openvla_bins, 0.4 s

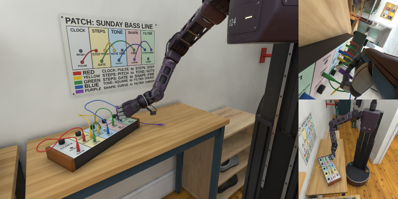R -145 75 745, -87 31 38, -28 31 -91, 1, tips 15 28 91, 16 45 92, 5 37 53, -8 37 47, -18 35 43. Base. Camera 378, -2 -96 -28

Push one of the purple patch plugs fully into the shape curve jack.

129 134 130 133 127 131 0 128 128 128 128 128 128 128 128 128 128 128 128 128 128 128 128 128 128
